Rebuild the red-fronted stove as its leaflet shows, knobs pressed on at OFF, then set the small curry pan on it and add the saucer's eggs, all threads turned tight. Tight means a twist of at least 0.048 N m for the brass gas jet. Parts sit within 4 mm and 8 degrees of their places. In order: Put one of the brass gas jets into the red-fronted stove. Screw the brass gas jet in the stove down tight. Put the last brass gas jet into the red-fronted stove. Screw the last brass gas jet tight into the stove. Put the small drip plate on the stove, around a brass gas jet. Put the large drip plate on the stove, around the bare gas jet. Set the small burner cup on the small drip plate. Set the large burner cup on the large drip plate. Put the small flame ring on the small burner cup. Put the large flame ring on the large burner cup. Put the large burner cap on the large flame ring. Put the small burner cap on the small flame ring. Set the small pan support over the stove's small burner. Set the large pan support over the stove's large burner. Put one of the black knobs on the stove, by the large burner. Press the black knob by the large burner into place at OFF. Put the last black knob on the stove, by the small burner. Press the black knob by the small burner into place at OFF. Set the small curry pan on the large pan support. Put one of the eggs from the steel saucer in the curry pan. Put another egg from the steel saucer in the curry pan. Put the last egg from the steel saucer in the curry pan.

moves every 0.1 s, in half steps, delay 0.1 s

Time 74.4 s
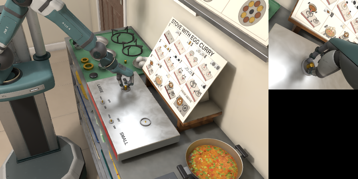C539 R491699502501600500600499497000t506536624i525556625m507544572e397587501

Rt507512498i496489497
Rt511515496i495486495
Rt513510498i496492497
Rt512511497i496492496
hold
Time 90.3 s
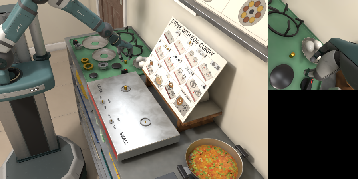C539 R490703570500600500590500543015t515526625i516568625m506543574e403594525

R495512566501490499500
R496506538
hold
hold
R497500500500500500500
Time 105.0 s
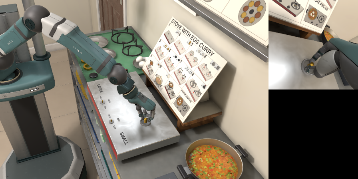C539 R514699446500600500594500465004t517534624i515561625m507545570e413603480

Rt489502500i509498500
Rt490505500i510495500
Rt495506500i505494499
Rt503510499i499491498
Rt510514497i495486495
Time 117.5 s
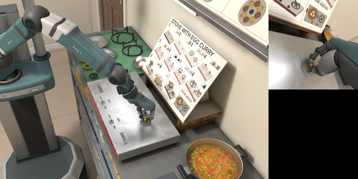C539 R513699446500600500594500465000t508538625i523554624m507545570e412603480

Rt511515495i497488495
Rt510516494i496486494
Rt510517493i497486493
Rt509519492i499485493
hold
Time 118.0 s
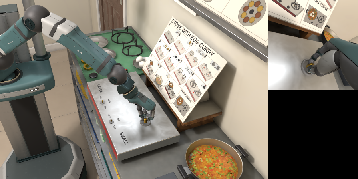C539 R514699446500600500594500465000t513536625i519557625m507545570e413603480

hold
Rt499499500i499501500
Rt498496500i498504500
Rt498495500i499504500
Rt495496499i501502499
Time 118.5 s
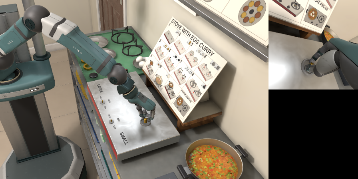C539 R514699446500600500594500465001t519536624i517559625m507545570e413603480

Rt492499500i506500500
Rt489502500i509497500
Rt490505500i509496500
Rt496507499i504494499
Rt504511499i498490498
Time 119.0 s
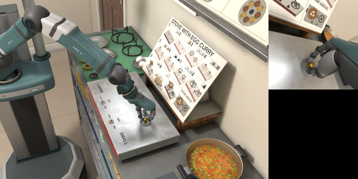C539 R513699446500600500594500465002t507535624i525559625m507545570e413603480

Rt511515497i495485495
Rt514512498i495489497
Ri496490496
Rt513512496
Rt512514495
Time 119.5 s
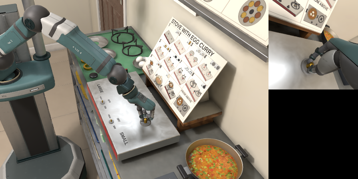C539 R513699446500600500594500465000t509537625i522555625m507545570e412603480

Rt511516494i497487494
Rt510517493i497486493
Rt509518493i498485493
hold
Rt504518493
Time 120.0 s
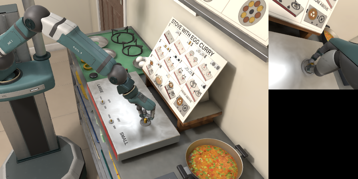C539 R514699446500600500594500465000t518537624i518557625m507545570e413603480

Rt498499500i499500500
Rt497497500i498503500
Rt498495500i499504500
Rt497496499
Rt493498500i504501500
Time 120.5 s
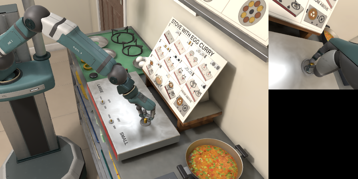C539 R514699446500600500594500465003t518535624i516561625m507545570e413603480

Rt489501500i508499500
Rt489504500i510496500
Rt494506499i507495499
Rt502509499i501491498
Rt509513498i496487496
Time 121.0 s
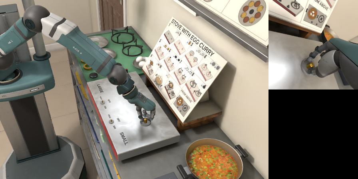C539 R513699446500600500594500465000t506536624i526558625m507545570e413603480

Rt512516497i494485495
Rt513512497i495490496
Rt513512497
Rt513513495
Rt512515495i497488495
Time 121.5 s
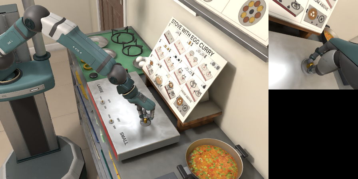C539 R513699446500600500594500465000t509537625i522555625m507545570e412603480

Rt509517494i497487494
Rt508518493
Ri500485493
Rt504518492
hold
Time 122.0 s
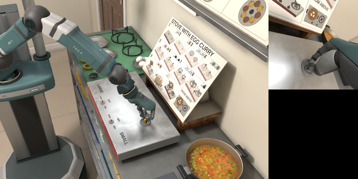C539 R514699446500600500594500465000t520538625i517557625m507545570e413603480

Rt496497500i498502500
Rt495493500i498505500
Rt494490501
Rt492494501i502503500
Rt491499500i507500500
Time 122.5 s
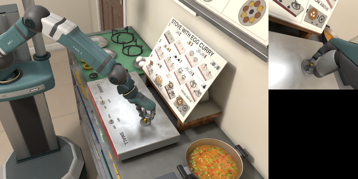C539 R514699446500600500594500465001t520536624i516561625m507545570e413603480

Rt489503500i510497500
Rt491505500i509495500
Rt498508500i503493499
Rt506512498i497489497
Rt512516497i494485495
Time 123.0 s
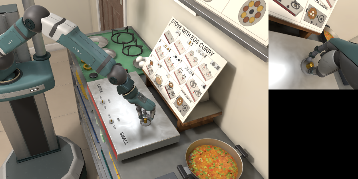C539 R513699446500600500594500465000t506537624i527557625m507545570e413603480

Rt514512497i495489496
Ri496490496
Rt513513496
Rt512514495i497489495
Rt512516494i497487494
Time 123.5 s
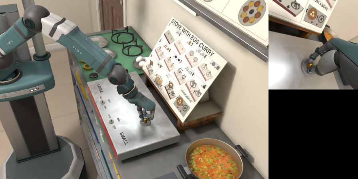C539 R513699446500600500594500465000t510537625i522555625m507545570e412603480

Rt511517493
Rt509518493
Ri499484494
Rt505518493
Rt500500499i498501499
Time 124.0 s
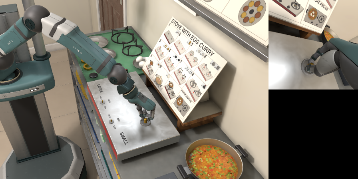C539 R514699446500600500594500465000t518537625i518557625m507545570e413603480

Rt498496500i500503500
Rt497494500i499505500
Rt496496500i501503500
Rt492498500i505501500
Rt489502500i509498500
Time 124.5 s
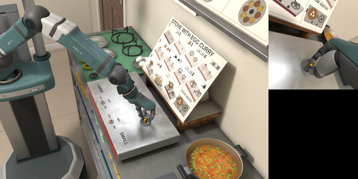C539 R513699446500600500594500465004t518534624i515562625m507545570e413603480

Rt489504500i510496500
Rt495506500i506494499
Rt503510499i499491498
Rt510514497i495486495
Rt512516496i494485495
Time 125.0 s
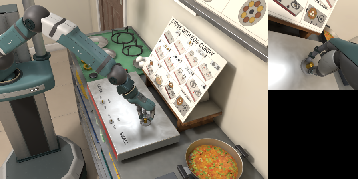C539 R513699446500600500594500465000t506538624i526555624m507545570e413603480

Rt514512497i496490496
hold
Rt513514495
Ri497488494
Rt509517494i497486494
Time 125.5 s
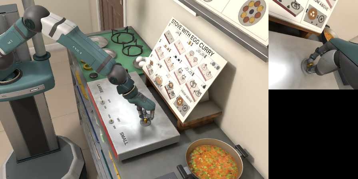C539 R513699446500600500594500465000t512537625i522555625m507545570e412603480

Rt508518493
hold
Rt505518492
Ri500484493
Rt499498500i496502500
